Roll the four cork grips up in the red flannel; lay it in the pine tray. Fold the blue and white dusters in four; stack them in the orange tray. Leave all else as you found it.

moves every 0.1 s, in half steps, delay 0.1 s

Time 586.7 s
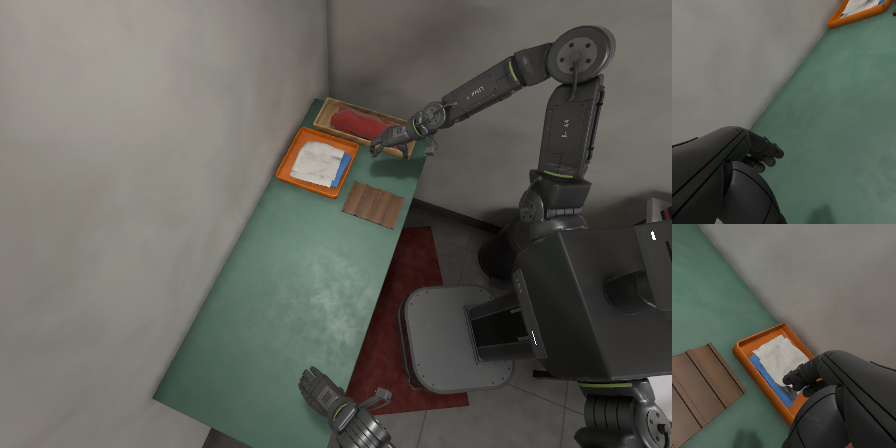C567 R541710391498600500401499514081t512489603i518586605m503589605r489590602l476588586e603614380 L496713238499600501577501436081t512511603i518411604m503410606r490410602l477413586e561655178

L486498505
R505496505 L499492498
hold
L494500490
L487504495
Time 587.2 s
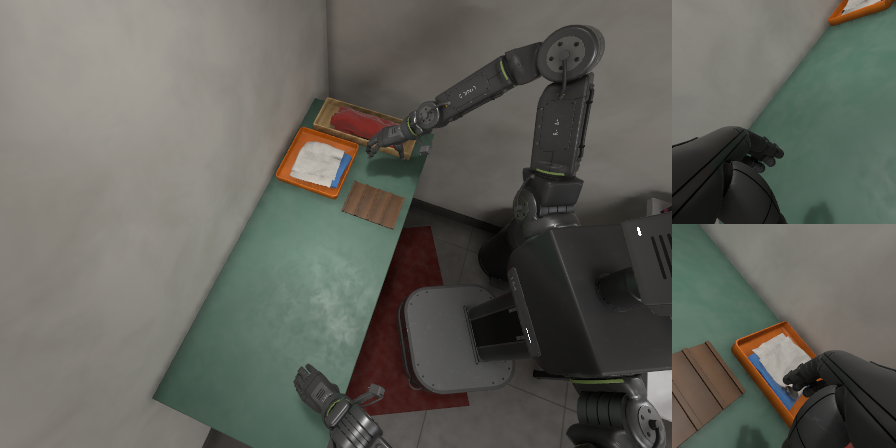C567 R540711393499600499401499514081t512489603i518586605m503589605r489590602l476588586e604614380 L494713239499600500577501436081t512511603i518411604m503410606r490410602l477413586e561655178

hold
hold
R496500501 L493500496
hold
hold
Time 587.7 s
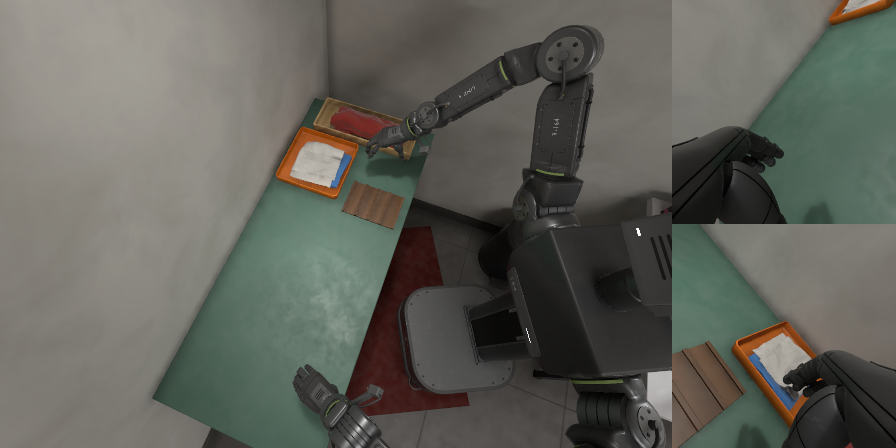C567 R540711393499600499401499514081t512489603i518587605m503589605r489590602l476588586e604614380 L494713239499600500577501436081t512511603i518411604m503410606r490410602l477413586e561655178

hold
R494504499500500500500
hold
hold
R494500499
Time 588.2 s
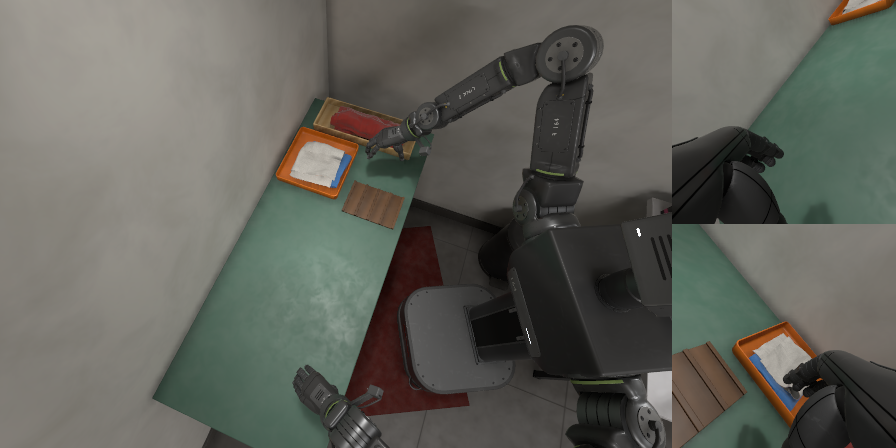C567 R540711393499600499401499514081t512489603i518587605m503589605r489590602l476588586e604614380 L494713239499600500577501436081t512511603i518411604m503410606r490410602l477413586e561655178

hold
hold
hold
hold
hold
hold
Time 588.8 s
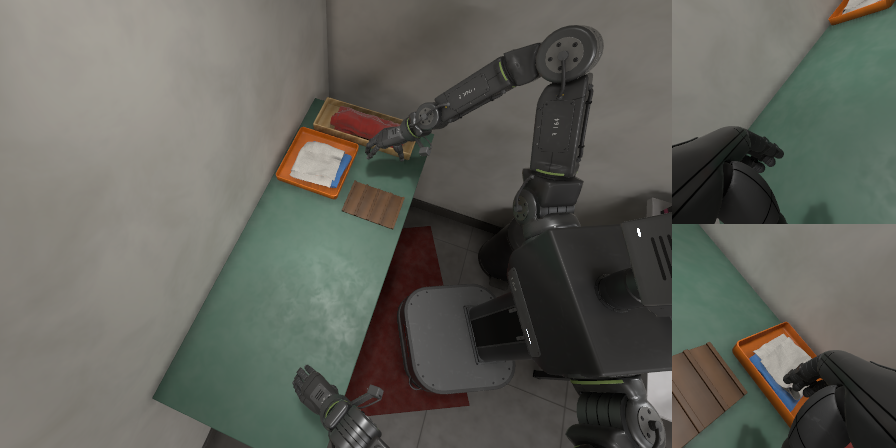C567 R539711392499600499401499514081t512489603i518587605m503589605r489590602l476588586e604614380 L494713239499600500577501436081t512511603i518411604m503410606r490410602l477413586e561655178

hold
hold
hold
hold
hold
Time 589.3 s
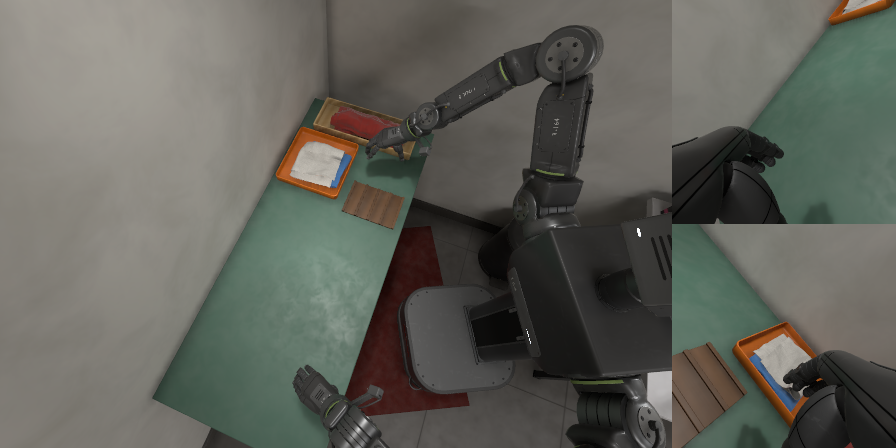C567 R539711392499600499401499514081t512489603i518587605m503589605r489590602l476588586e604614380 L494713239499600500577501436081t512511603i518411604m503410606r490410602l477413586e561655178

done
